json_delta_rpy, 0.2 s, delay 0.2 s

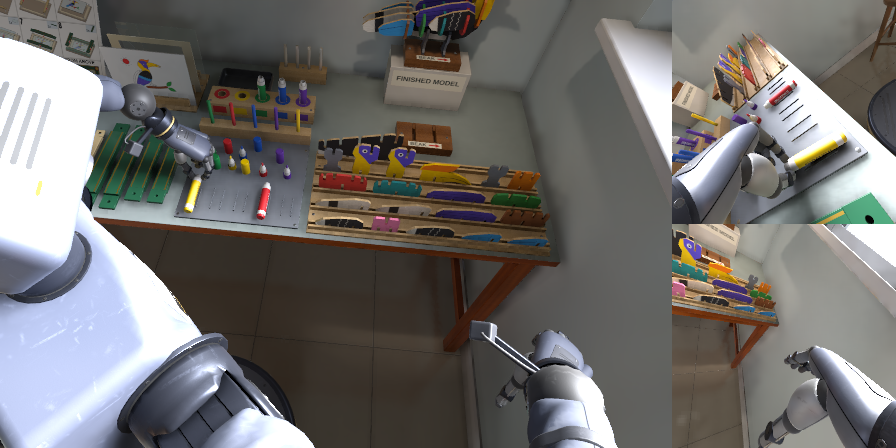R 436 -427 994, 0 0 -100, 100 0 0, 96, tips 15 -12 123, 21 106 124, 4 106 125, -13 107 122, -28 104 102. L 381 359 811, -5 7 -100, -64 76 9, 3, tips 15 -34 125, 16 -61 125, 6 -43 73, -10 -40 65, -21 -39 59. Base. Camera 79 -320 1649, 44 34 -83, 69 -72 6

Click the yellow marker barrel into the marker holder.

{"left": {"position": {"x": -8.7, "y": -7.1, "z": 19.7}, "rotation": {"roll": -4.7, "pitch": 4.5, "yaw": 1.5}, "grip": 0.02, "middle": {"middle_x": 0.0, "middle_y": 0.0, "middle_z": -1.2}, "little": {"little_x": -0.2, "little_y": -1.0, "little_z": -0.8}}}
